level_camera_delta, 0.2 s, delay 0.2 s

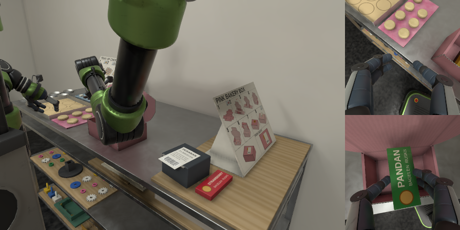R -257 328 916, 39 86 31, 72 -8 -69, 48, tips 0 -32 145, 12 29 146, -12 36 147. L -522 322 905, 5 79 61, 100 0 -8, 44, tips 0 31 145, 12 -30 146, -12 -29 146. Base. Camera 463, 1 35 94, 100 -2 0

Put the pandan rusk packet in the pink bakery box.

R504515506500502494485t500510498i500493498m500490499 L500500500500500500501t500501500i500500500m500500500 B500500500
